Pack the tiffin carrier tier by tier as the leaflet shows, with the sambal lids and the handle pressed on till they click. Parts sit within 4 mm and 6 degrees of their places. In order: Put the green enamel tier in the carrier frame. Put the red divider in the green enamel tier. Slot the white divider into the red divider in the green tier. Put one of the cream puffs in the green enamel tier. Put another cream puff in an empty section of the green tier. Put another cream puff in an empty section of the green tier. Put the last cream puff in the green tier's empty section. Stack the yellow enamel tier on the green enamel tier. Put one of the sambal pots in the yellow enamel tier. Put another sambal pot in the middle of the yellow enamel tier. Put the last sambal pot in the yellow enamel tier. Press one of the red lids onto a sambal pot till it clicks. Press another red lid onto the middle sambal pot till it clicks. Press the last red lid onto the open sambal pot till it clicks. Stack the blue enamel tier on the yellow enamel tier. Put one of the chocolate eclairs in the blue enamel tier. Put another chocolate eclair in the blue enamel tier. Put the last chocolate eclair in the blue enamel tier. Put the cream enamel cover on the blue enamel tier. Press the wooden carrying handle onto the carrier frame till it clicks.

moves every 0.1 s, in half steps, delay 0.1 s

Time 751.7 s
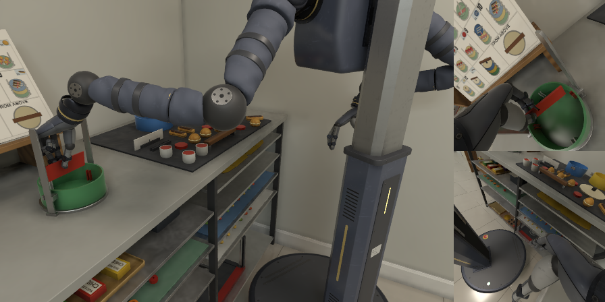C522 R615611533515592464403521513096t515488623i521606624m504606625r487607622l472604602e690537503 L396586435495599491595502470000t515462624i524445626m506448625r490459559l479460553e499544413

L500500500
hold
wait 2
L503502507499496502500
L504504512501492503500
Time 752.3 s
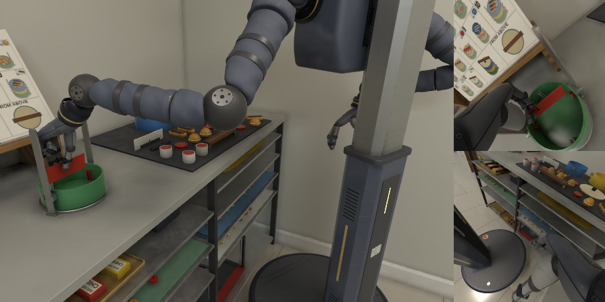C522 R615611533515592464403521513096t515488623i521606624m504606625r487607622l472604602e690537503 L396587435495599491596502470000t515462624i524445626m506448625r490459559l479460553e499544413

L502508511
L501508506500498500500
L502508504
L504508505
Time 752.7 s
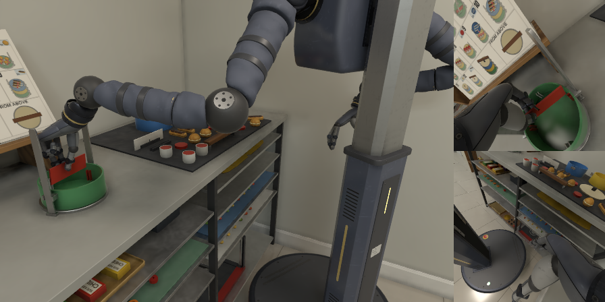C522 R615611533515592464403521513096t515488623i521606624m504606625r487607622l472604602e690537503 L397588437495599490596503474000t515462624i524445626m506448625r490459559l479460553e500546414

L502510504
L502512501
L501512498
L502512497
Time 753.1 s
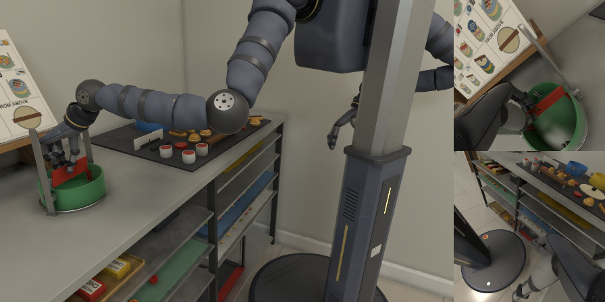C522 R615611533515592464403521513096t515488623i521606624m504606625r487607622l472604602e690537503 L397591438495599490596503474000t515462624i524445626m506448625r490459559l479460553e500547415

L501510498497500501500
L500510500t500494499i499503499
L497510501
L494510498
